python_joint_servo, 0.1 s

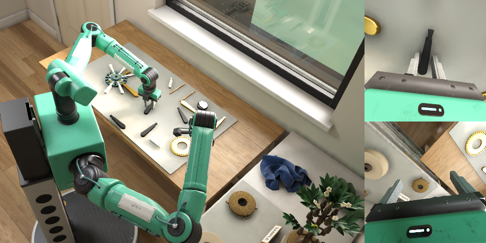R joints 117 57 -88 113 -66 106 -108, 478 -281 1111, 1 1 -100, 22 98 1, 110. L joints 94 63 -107 121 84 -76 -80, 482 299 810, 1 0 -100, 66 -75 1, 28. Torso joints 537. Base. Camera 12 -1039 2317, 29 59 -75, 92 -38 6
right.servo_j([2.049, 1.000, -1.535, 1.968, -1.158, 1.854, -1.884])
right.gripper.move(0.110)
left.servo_j([1.639, 1.092, -1.876, 2.106, 1.461, -1.335, -1.392])
left.gripper.move(0.028)
torso.move(0.537)
base.move(0.000, 0.000, 0.000)

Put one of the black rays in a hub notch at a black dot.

left.servo_j([1.624, 1.091, -1.880, 2.104, 1.444, -1.323, -1.388])
